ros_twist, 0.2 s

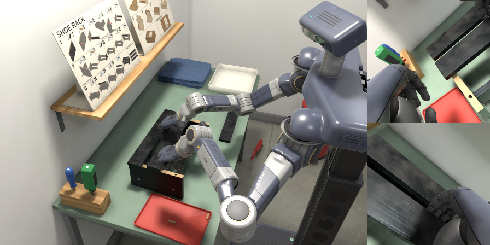R 576 -7 163, -2 -2 -100, 100 -1 -2, 58, tips 15 11 125, 20 84 125, 4 84 125, -13 84 122, -28 77 109. L 488 211 223, -3 1 -100, -99 10 3, 4, tips 18 -33 106, 18 -60 107, 6 -44 74, -10 -40 66, -21 -39 59. Base. Camera 185 983 1093, 25 -75 -62, -95 -32 0

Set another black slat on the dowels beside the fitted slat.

right_twist: {linear: {x: 0.000, y: 0.000, z: 0.000}, angular: {x: 0.00, y: 0.00, z: 0.00}}
right_gripper: {position: 0.062}
right_thumb: {thumb_x: 0.001, thumb_y: -0.015, thumb_z: -0.005}
right_index: {index_x: 0.000, index_y: 0.016, index_z: 0.000}
right_middle: {middle_x: 0.000, middle_y: 0.021, middle_z: 0.001}
right_ring: {ring_x: 0.000, ring_y: 0.017, ring_z: 0.000}
right_little: {little_x: 0.000, little_y: 0.016, little_z: 0.000}
left_twist: {linear: {x: -0.002, y: 0.000, z: 0.001}, angular: {x: 0.00, y: 0.00, z: 0.00}}
left_gripper: {position: 0.005}
left_thumb: {thumb_x: -0.003, thumb_y: 0.021, thumb_z: 0.008}
left_index: {index_x: -0.008, index_y: -0.017, index_z: 0.008}
left_middle: {middle_x: 0.000, middle_y: 0.000, middle_z: 0.000}
left_ring: {ring_x: 0.000, ring_y: -0.001, ring_z: 0.008}
left_little: {little_x: 0.000, little_y: 0.000, little_z: 0.000}
cmd_vel: {linear: {x: 0.000, y: 0.000}, angular: {z: 0.00}}
